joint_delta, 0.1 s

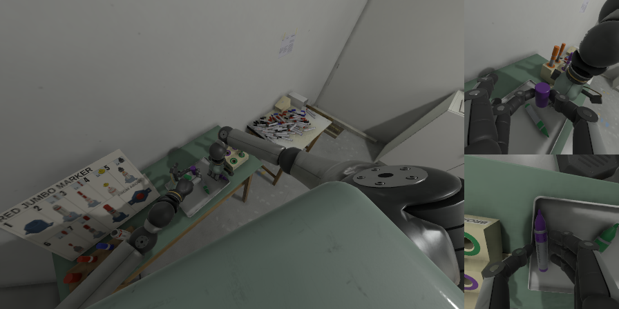R joints 37 23 -50 76 -79 -51 -2, 524 -142 36, 9 2 -100, -49 87 -3, 25, tips 0 -23 145, 23 21 147, 0 21 146, -23 21 146. L joints 11 37 -60 118 10 -32 126, 496 -19 202, 71 -57 -41, -58 -81 11, 18, tips 0 19 145, 23 -77 145, 0 -16 146, -23 -77 145. Torso joints 890. Base. Camera 121 -31 806, 52 -25 -82, -43 -90 0

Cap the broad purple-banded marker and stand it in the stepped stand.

R502501488500512505500501t500500500i500500500m500500500r500500500 L500500500500500501500485t500487495i500500500m500521491r500500500 B500500500
